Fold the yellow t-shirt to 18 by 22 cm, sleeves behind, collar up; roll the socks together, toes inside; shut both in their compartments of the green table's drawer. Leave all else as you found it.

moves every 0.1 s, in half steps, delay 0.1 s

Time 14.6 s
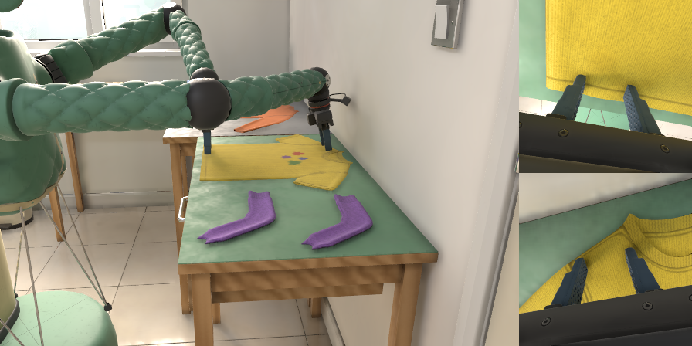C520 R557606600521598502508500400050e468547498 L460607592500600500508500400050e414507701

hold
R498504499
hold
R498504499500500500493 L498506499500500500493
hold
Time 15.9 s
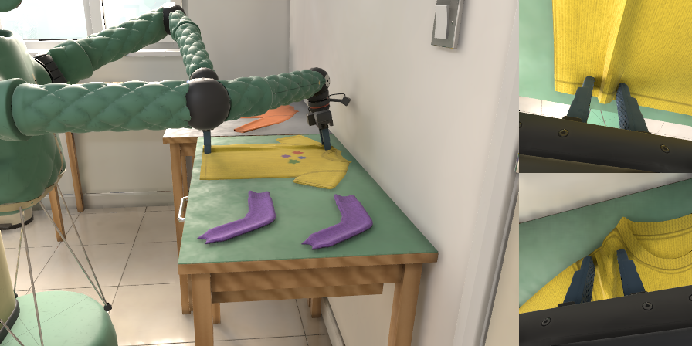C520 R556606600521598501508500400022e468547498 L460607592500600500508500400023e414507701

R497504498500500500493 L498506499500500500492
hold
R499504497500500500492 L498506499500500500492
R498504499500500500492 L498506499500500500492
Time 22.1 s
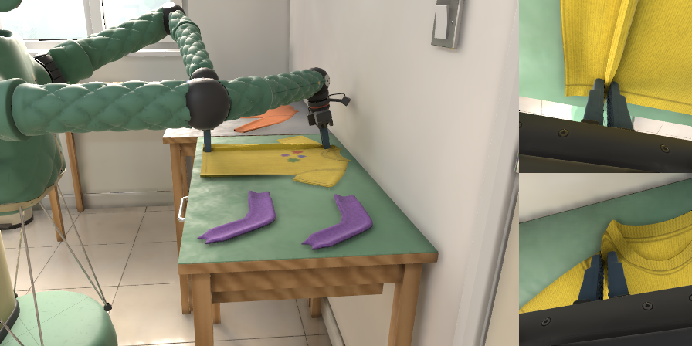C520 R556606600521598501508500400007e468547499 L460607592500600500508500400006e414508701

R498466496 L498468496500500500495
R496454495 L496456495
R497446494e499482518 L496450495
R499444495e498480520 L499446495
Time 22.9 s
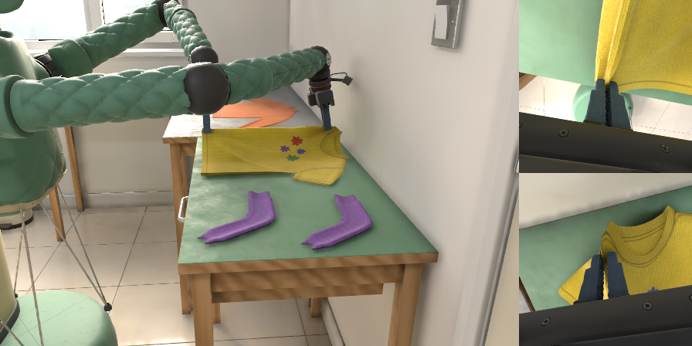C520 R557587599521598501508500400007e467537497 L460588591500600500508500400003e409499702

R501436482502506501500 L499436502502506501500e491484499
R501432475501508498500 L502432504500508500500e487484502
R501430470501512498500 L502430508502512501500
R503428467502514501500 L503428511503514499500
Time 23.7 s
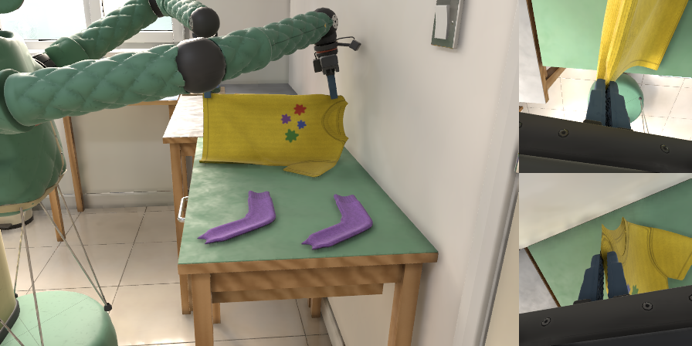C520 R558559587521598500491502400007e465523490 L462560596500600502490502400003e400490704

R502438457503518499500 L512438519503518499500e495496501
R502442457503518499500 L514442520504518500500
R503444455503520499500 L517442522504520500500
R502444453503522499500 L521446524505522499500
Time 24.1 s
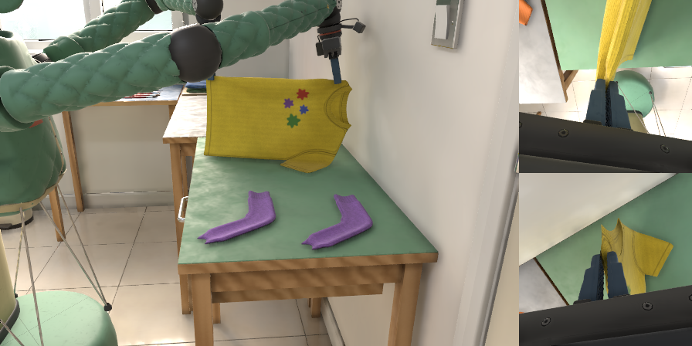C520 R559548578521598499478504403007e464517486 L465548601501600504477504403003e397488705

R505446449504524500500 L527448530505526499500
R505446445505526499500 L534448532505528499500e504500498
R506448443507530500500 L544450535506530497500e506498494
R504450442507530500500 L550450537508532495500
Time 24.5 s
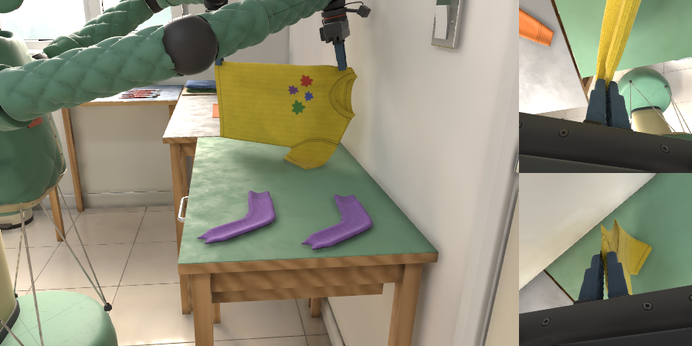C520 R561537568522598499460508409007e462513480 L473538608503600507459507409003e396487705

R504452442508532498500e495486485 L556450538510532494500
R503456444509532496500e495486481 L561454538510532494500
R501456443511532497500 L566456537509534493500
R499460446511532497495 L569460536509534493500
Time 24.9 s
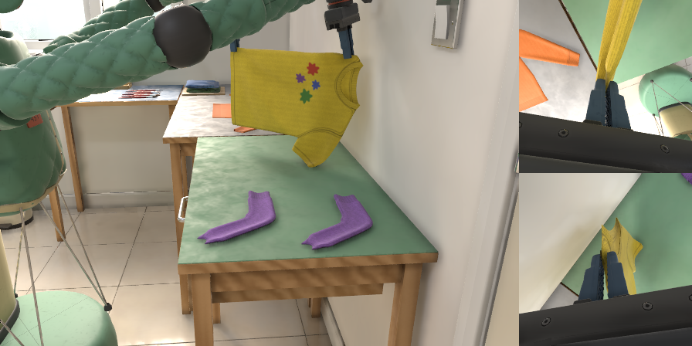C520 R562528556523597501440515421007e460509472 L486529616508599511439514422003e398487704

R499462451509532496500 L573464534509534493500e527506481
R498466457509530496500 L573466529508532491500e527502479
R496470460510528494500 L571470526508528491500e528504480
R495474465510528494500 L570474523508528491500e530508481
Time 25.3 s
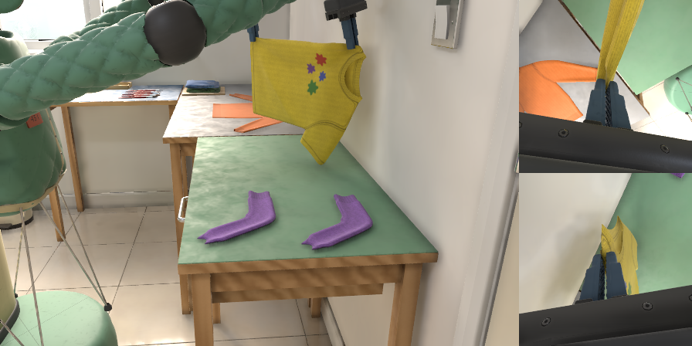C520 R562522548525597502427520435005e459507466 L499523622515598513425520437003e400487702

R498480468509526493500 L569480520506528490500e533512480
R500484472509524493500 L570484518506526490500e533514480
R500486477511524493500 L573486518507524488500e535514476
R502486478512524491500 L577484515507524488500e536514475
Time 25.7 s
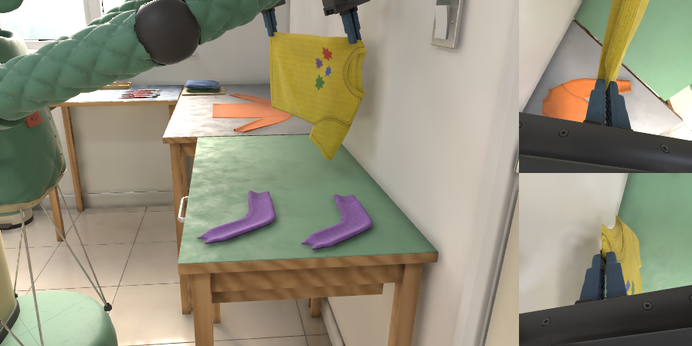C520 R562519543530595503417528451005e457506460 L514519627523596513416527453003e404488699

R502488478512524491500 L578484514505526487500e536516475
R502486480511522490500 L581486513506526485500e539516474
R503488483511522490500 L582488511505524484500e540518472
R503488488511522490500 L578488509504522486500e541520471
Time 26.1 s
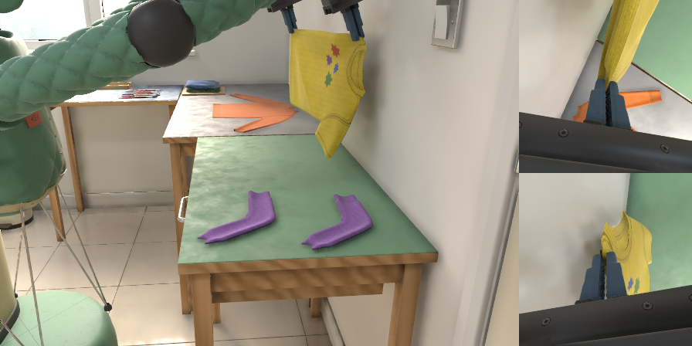C520 R563516538538592505413538470005e455506452 L534517631535593512412537472003e411490694

R503490488511520490500 L575490507504522486500e541522471
R504490489509520489500 L571488505504520486500e541522471
R503492490509518489500 L563490503503518488500e538522471
R501492494508516491500 L559490502503518488500e538522471
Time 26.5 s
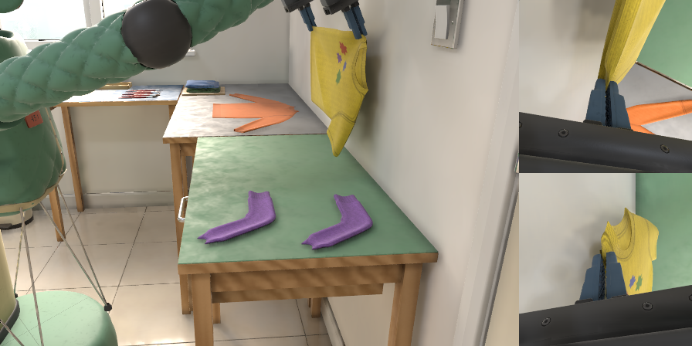C520 R565515537546589505412546485004e454506449 L548515633544589508412545485003e416492690

R501492494505512491500 L549490499502516489500e532520473
R500492496504510493500 L539490497501512491500
L522496499
hold
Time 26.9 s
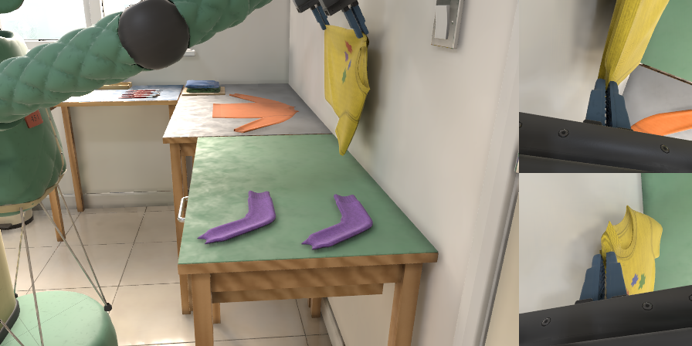C520 R565514536550587504414550492004e453507447 L557514633549587504413549493003e419494688

R497496498500502500500
hold
hold
hold
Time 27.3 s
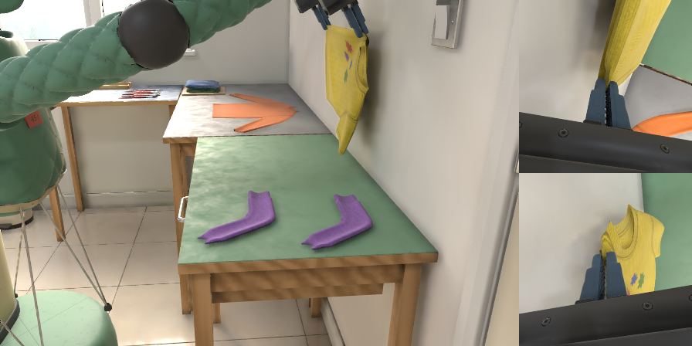C520 R565514536550587504414550493004e453506447 L557515633549587504414550493003e419494688

hold
L497494498
hold
hold
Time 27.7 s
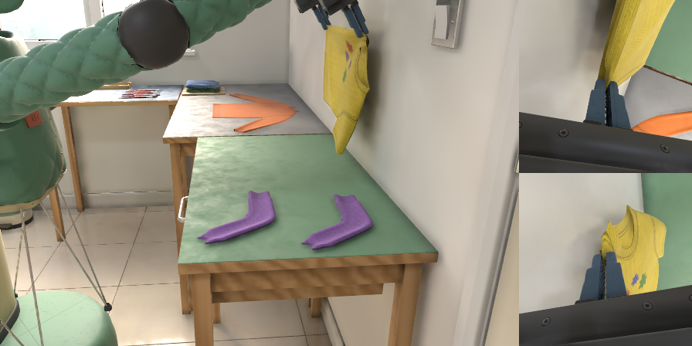C520 R565514536550587504414550493004e453506447 L557514633549587504413550493003e419494688

hold
hold
hold
hold
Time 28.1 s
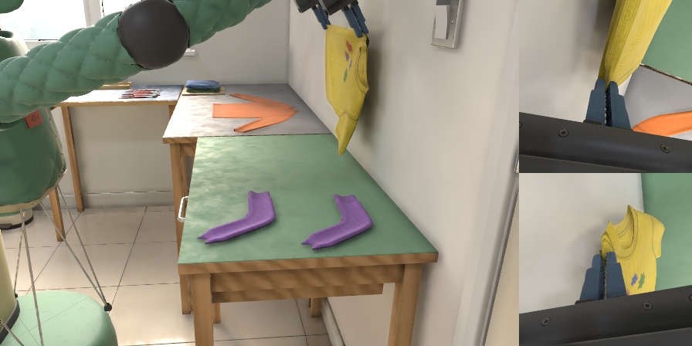C520 R565514536550587504414550493004e453506447 L557514633549587504413550493003e419494688

hold
hold
hold
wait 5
R504508498 L501508498
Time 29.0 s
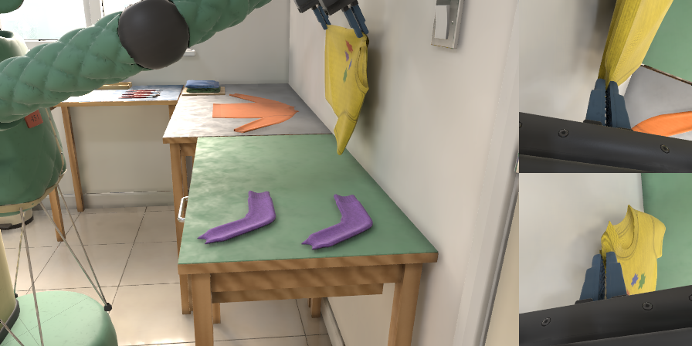C520 R565514536550587504414550493004e453506447 L557514633549587504413550493003e419494688

R508520498 L507522500
R510532499 L512532500
R507534500e512522512 L510532499
R498530499e509520505 L499528497501500498500
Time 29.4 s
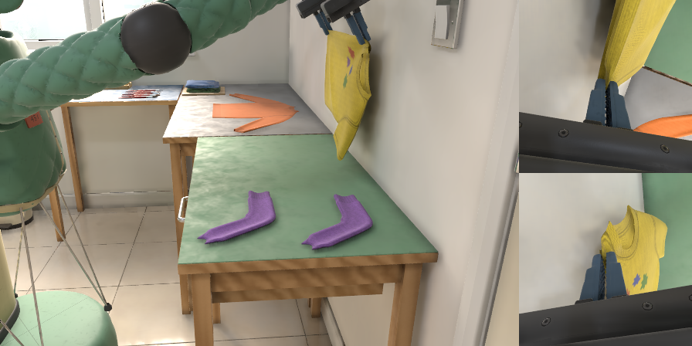C520 R567521536550587504414550493004e454509447 L559521633549587504413549493003e421497688

R486520496501500498500e505520496 L486522496
R475518495e503522490 L473518495499502497500
R468520495501500498500e503522488 L467518497499502497500
R465522496501500498500e500520484 L465518496
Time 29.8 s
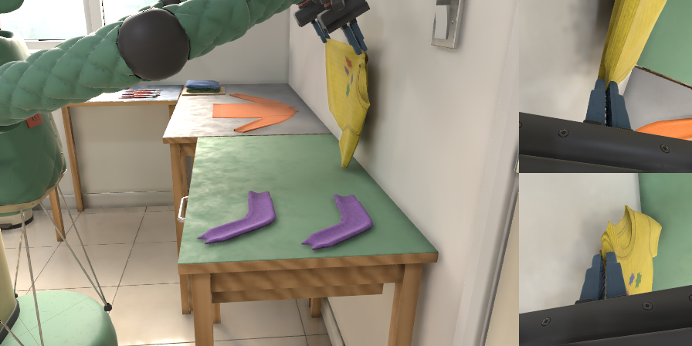C520 R563526536551586504414551493004e453511443 L555526633551586504414551493003e418499693

R464522495 L463520496501500498500
R461524495501500498500 L460524493e491510515
R459524494499500497500 L459522494501500498500
R455526494499500497500 L456522495500500496500
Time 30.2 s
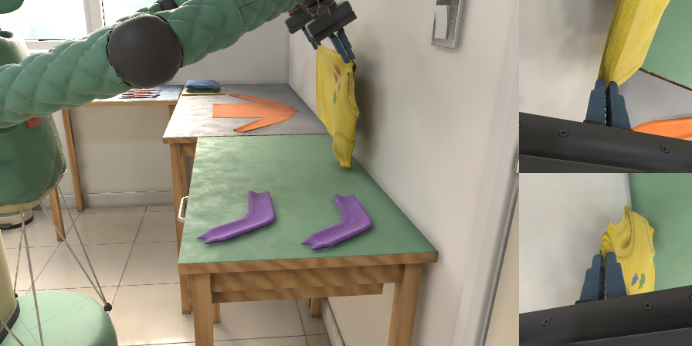C520 R556531535552585504415552493004e451514436 L548531632552585504415552493003e413500698

R453526493501500498500 L454526496
R450528494502502497500 L450530494499500497500
R450528494e494518475 L450530494501500498500
R450532494500500496500e492518474 L450532494502500497500
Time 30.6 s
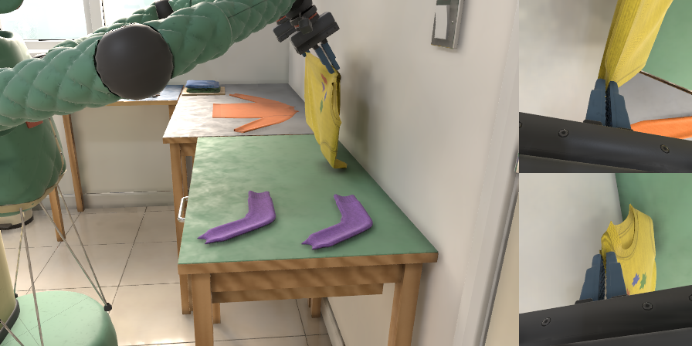C520 R546538535554584504416554493004e448517428 L538538631554584505416554493003e407503705

R452534495e492522474 L450534494500500496500
R450540494502500497500e494528475 L449540493500502496500
R449542493500500496500e492524474 L449542495500502496500
R446546493500500496500 L447544494500500496500
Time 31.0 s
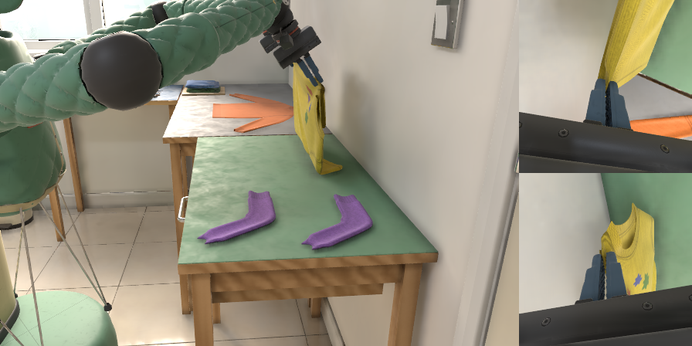C520 R538544534557582505418557493004e446519423 L529545630557582505418557493003e403505710

R446546493500500496500 L446546493500500496500e483520520
R447546494500500496500 L446546493500500496500e484518519
R446548493500500496500 L447546494500500496500
R447548494502500497500 L447548494500500496500
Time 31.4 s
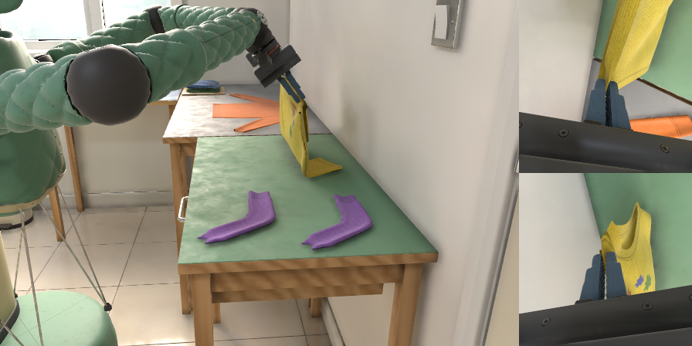C520 R527555533560580505420560493004e443523416 L519555630560580505420560493003e397509716

R446550493502500497500 L446550493500500496500
R449546493500500496500 L447546494500500496500
R449546493501500494500e491522483 L447544494500500496500
R447548494501502494500 L447546494501500494500e487522513
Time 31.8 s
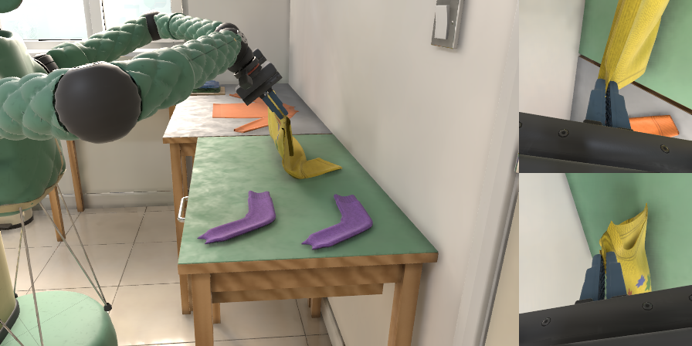C520 R515567532562578505422563493004e440530410 L507567629563578505422563493003e391516723

R449544493501502494500 L447544494501500494500
R447546494500500496500 L447544494501500494500
R449548493500500496500 L447548494501500494500
R449548493501500494500 L450546494
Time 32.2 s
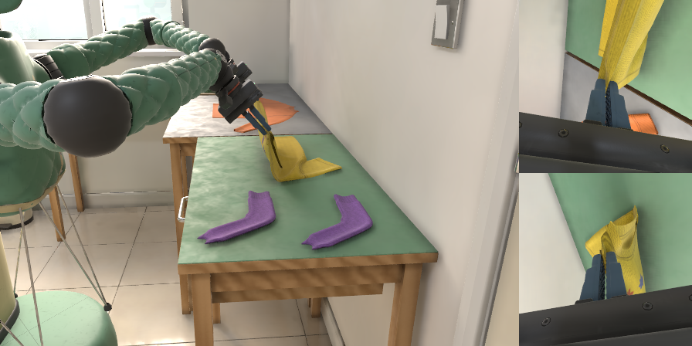C520 R504577531565575505425566494004e438535406 L496577628566575505426566494003e386521727

R450544494500500493500e497544489 L450546494500500496500
R449544495500500493500e501576491 L450544494501500494500e491524511
R452542495501500494500e500598493 L452542495501500494500e492522509
R455542494501500494500e495602492 L455538494501500494500e491520511
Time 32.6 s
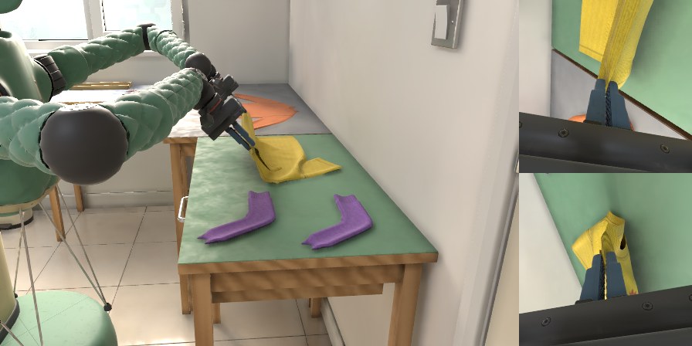C520 R494586530569572506428569494004e436548403 L486586627569572506428569494003e383526730

R455538494e494592494 L455538494500500496500
R458532496500500496500e492584498 L458532496500500496500
R459532494500500496500e489578498 L458532496500500496500
R459532494501500494500e487572499 L458532496500500496500
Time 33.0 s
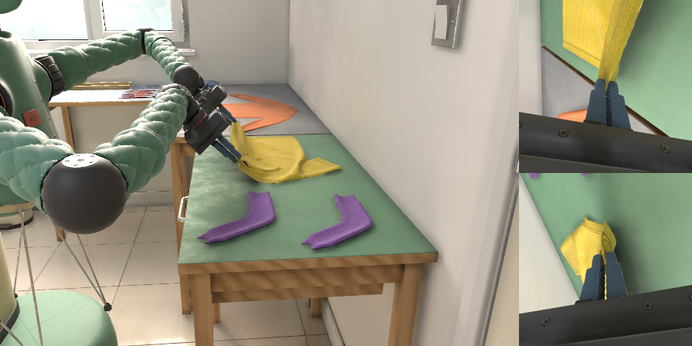C520 R486593530571571506430571494004e435561402 L478593626571570506430571494003e381529731

R461532495501502494500e488568500 L461530495500500496500
R463528496e488562500 L462526494500500496500
R465526496500500496500e487552499 L465524496502500497500
R470522496e487546502 L470520496502500497500
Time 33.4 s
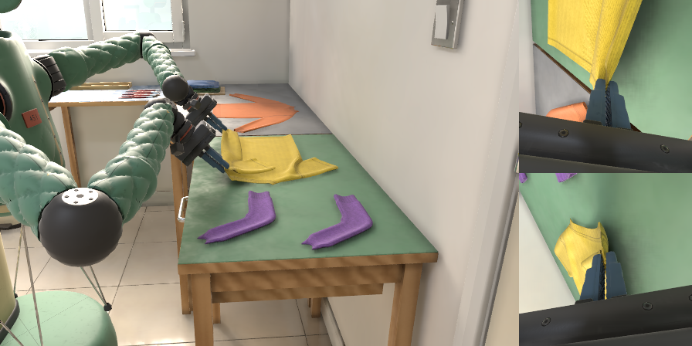C520 R478600529573568506432573495004e432577401 L470600626573568506432574494003e378534733

R477516496499500497500e490536501 L476516497
R488508497499500497500 L485508498
hold
R498498499
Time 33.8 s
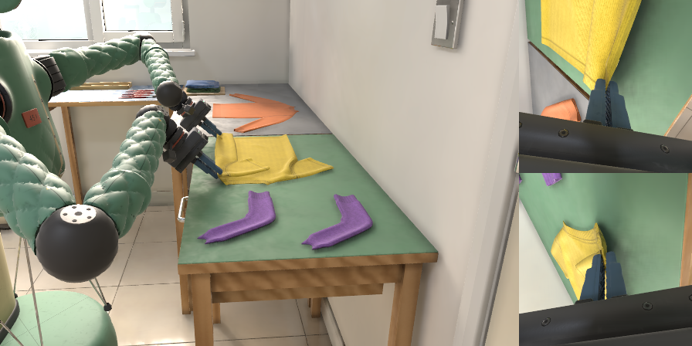C520 R475603529574567506434574494004e430581401 L467603625574567506433574494003e377536734

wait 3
R494498499 L495498497
R489498498499500502500 L490498497
R486498496501500503500 L488498497500500500500
R488498497501500503510 L488498500499500502510
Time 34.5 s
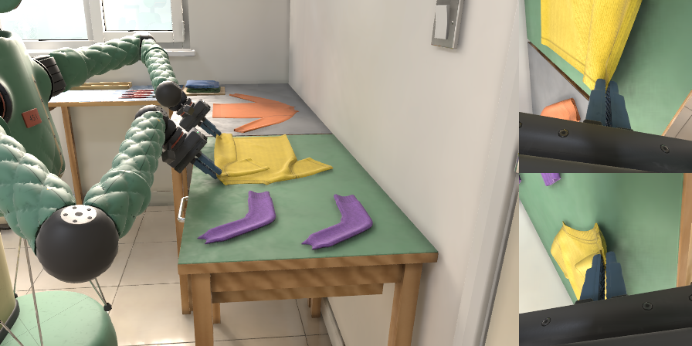C520 R474603529574567506433574494004e430581401 L466603625574567506433574494003e377536734

R490498497501500503507e495520504 L491498499501500503509
R494498499499500502519e497528505 L494496499501500503521
R497498498e496528507
R496496500501500503500e498522508 L495494497501500503500
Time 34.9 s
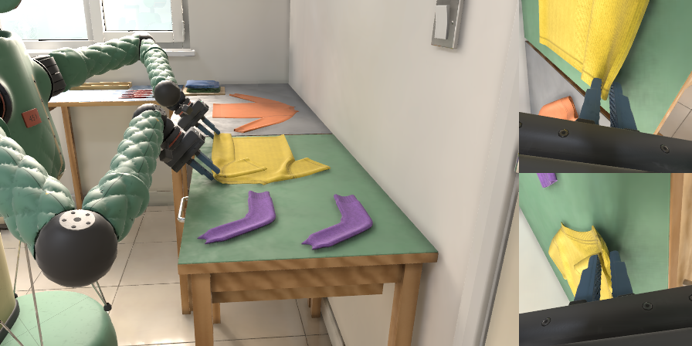C520 R472603528572569506431573494011e430584401 L464603625573568506432573494012e377536734

R489492498500500504500e498524508 L490492497500500504500
R486488496500500507500e498522508 L486488496498500508500
R479486497499500509500 L479484497498500511500
R477480496499500513500 L476480497499500513500
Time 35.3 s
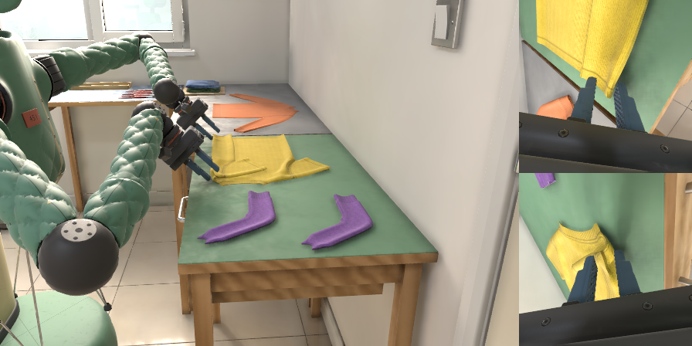C520 R470602528569572506428570494023e429589403 L463602625570572505429570494024e375534735

R480478498498500515500 L479478497501500514500
R486474496498500515503 L485474498500500516500
R494468499499500518500 L494468499499500518500
R501464498499500521504 L503462499498500520504
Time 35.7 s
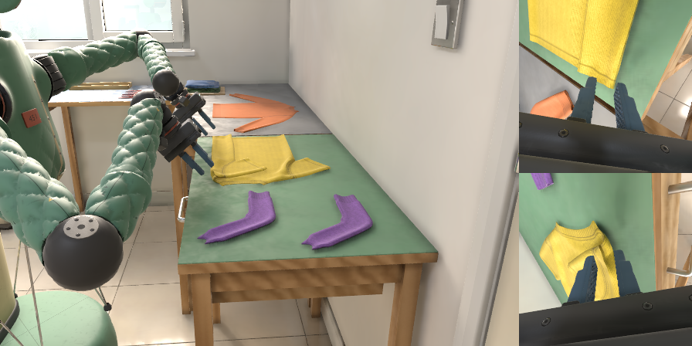C520 R467598528563578505423563493023e431587404 L459598625563578505423563494024e374532735

R507458500498502522500 L508458498498500522500
R513454498497502524500e525470520 L513452498499500525500
R516456500497500524500 L516456500497500524500
R521462501498500522504 L519462500498500522503e524470484
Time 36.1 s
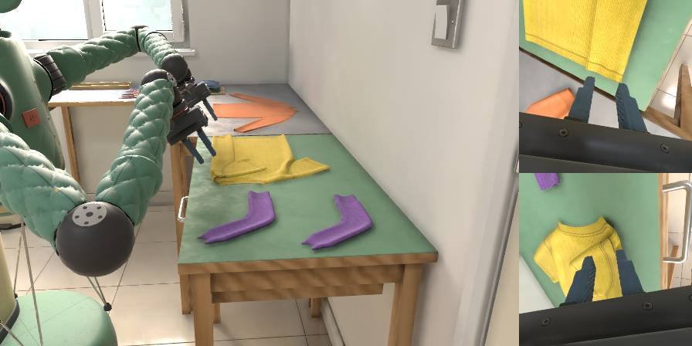C520 R469590528550587504413550493027e436582407 L461590625550587504414550493028e376526733

R527472505498500520500 L525472501498500520500e527472481
R539480509500500516500 L532478501499500518500
R554486515500500516500e523486528 L545484503500500516500
R567486524498500515503e531456530 L554486504499500513504
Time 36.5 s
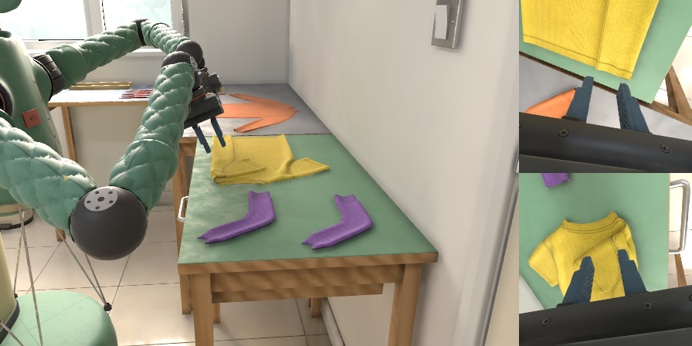C520 R475584529536593503407537492031e440578411 L466585625536593503407536492031e379520730

R579484528499500513500e535456539 L562486504499500513500
R586486532499500513500e537480552 L567488505499500513500
R593488534500500512500e539486563 L572486503499500513500
R595490535498500511504e537460555 L572488503500500512503
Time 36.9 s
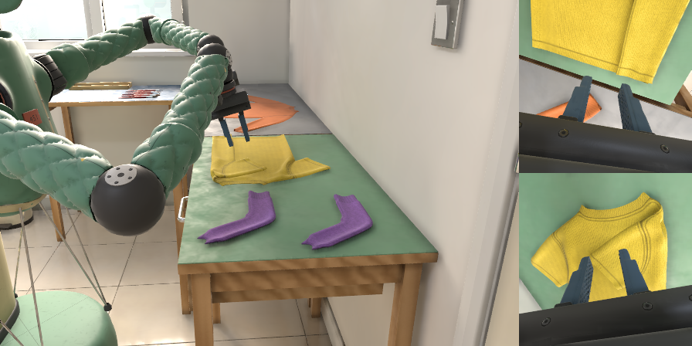C520 R493582536524597502403524492034e449569422 L481582627525597502404525492035e390517723

R593490534499500509500e537456559 L570490504498500511500
R590488532499500509500e533470559 L567488505499500509500
R580494529500500507500 L560494505499500509500
R574496525500500507500 L555494502500500507500
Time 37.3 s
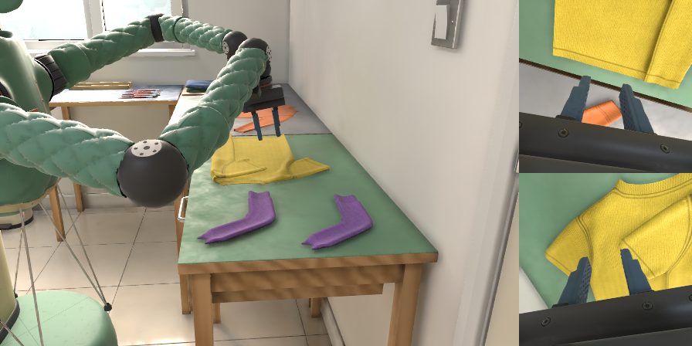C520 R513581543516599501402516492038e456562434 L496581628517599501402517492038e399515717

R561502518500500507500 L546500501500500507500
R555504514499500506503 L541502501500500507503
R552508514500500504500 L538508502500498507500
R550512513500500504500 L536512503499498506500
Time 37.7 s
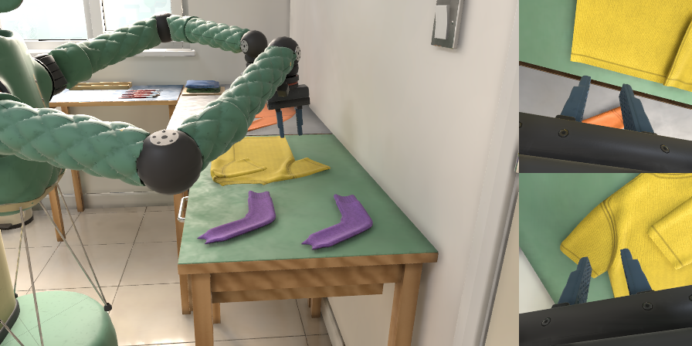C520 R525581547511599501401511492038e459562441 L505581629511599501401511492041e405516713

R550518513500500504500e516502547 L537516501499500506500e539510470
R548522512500500504500e515502546 L536522503500500504500
R545524510500500504500 L535524500500500504500
R543524509500500504500 L532524501500500504500
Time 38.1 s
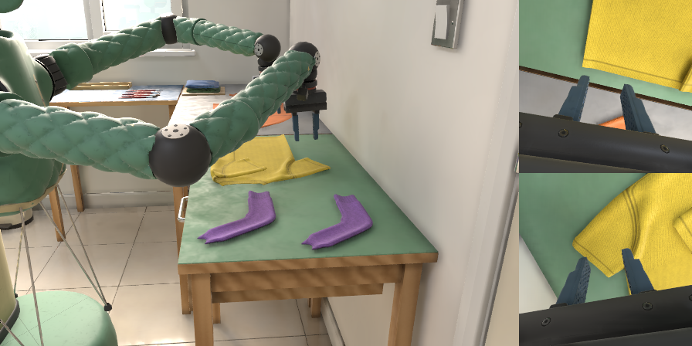C520 R537586550506600500401506492041e462561451 L513586630506600500401506491041e412518708

R541524510500500504500 L530524501500500504500
R537524508500500504503 L527524502500500504503
R534522509500500504500 L525524501500500504500
R528520507501500503500 L523518500501500503500
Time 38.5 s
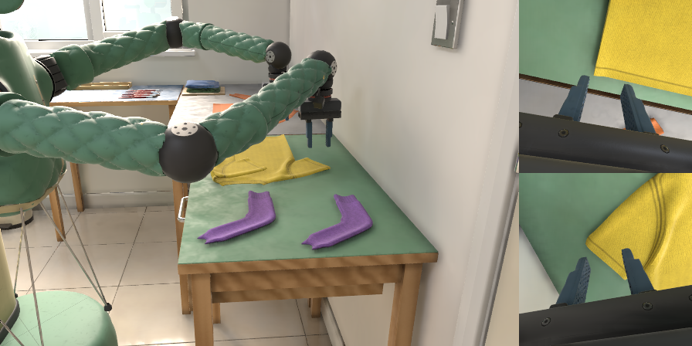C520 R545592553502600500400502492044e464563459 L520592630502600500400502492044e417521704

R524516507 L517516499501500503500e530512473
R520512502500500500500 L514512499
R511504502
hold
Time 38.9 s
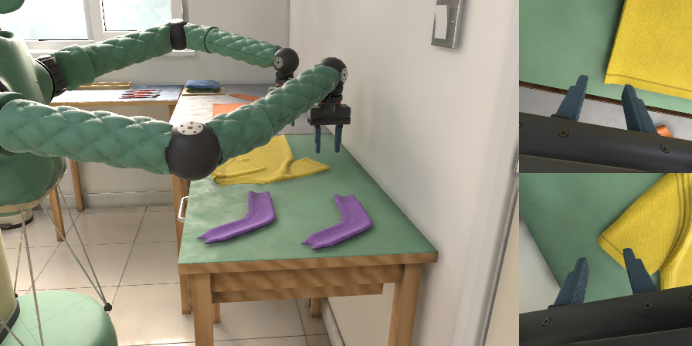C520 R550595554501600500400501492044e465563462 L524596630500600500400500492044e419522702

R498496499500500500500
hold
R498498496502500501496 L497498498500500500496
R493502496 L495502497
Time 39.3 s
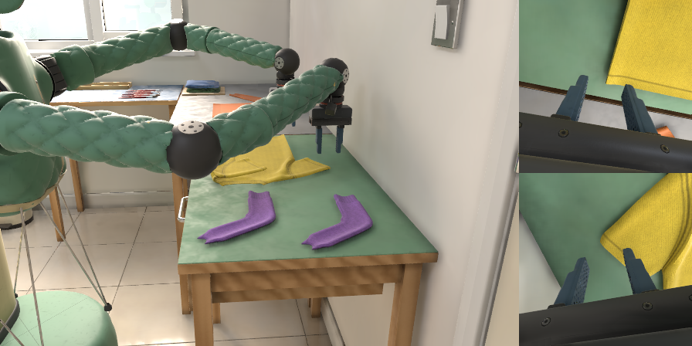C520 R551596554500600500400500492044e465563463 L524596630500600500400500492044e419522701

R489506496500500500493 L489506496500500500492
R485510494 L484508495
R482512492 L481510496500500500496
R481514493 L481514493
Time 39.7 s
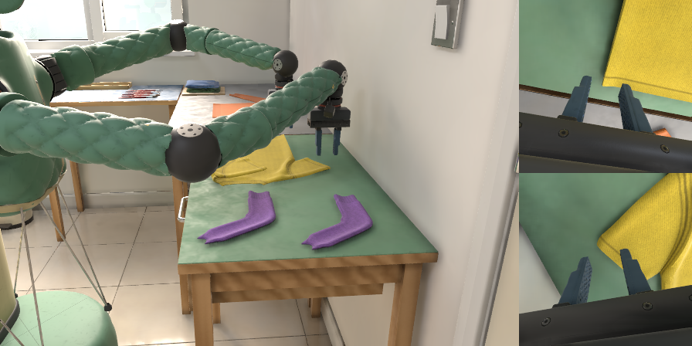C520 R549598553500600500400500492037e464565460 L522598630500600500400500492032e419523703

R482516492500500500494 L481516493502500501496
R485516494e499512502 L484516495
R490516494e500510504 L490514497500500500500
R494514499e501508510 L493514496
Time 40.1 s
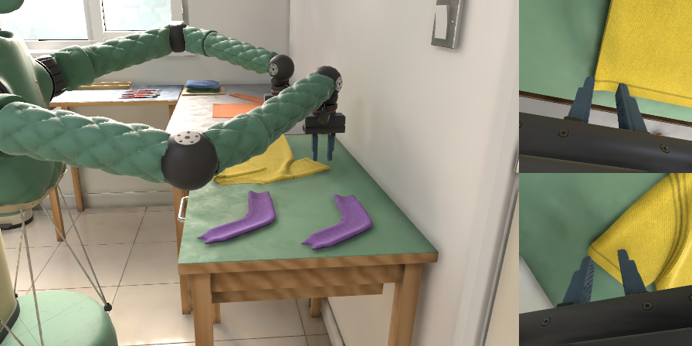C520 R546601552500600500400500492031e463567458 L519601629500600500400500492028e418524704

R496516500e500516512 L497516498
R498514499e501518514 L498516499
R499514497e501516514 L498514499
R499512497e502512515 L499510497
